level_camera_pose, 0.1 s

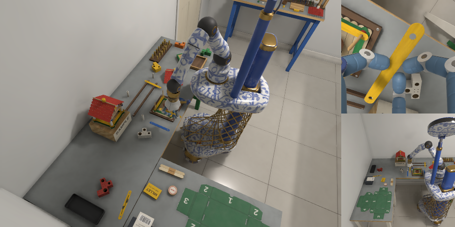R 39 1044 771, 0 100 -1, -43 -1 -90, 16, tips 0 -20 133, 12 8 132, -11 8 132. Base. Camera 1183, 2 80 60, 100 -3 0
R510761443500600499457499410016t500500500i500500500m500500500 B500500500

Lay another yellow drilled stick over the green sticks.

R510761443500600499457499410002t500503498i499498499m500497499 B523454499
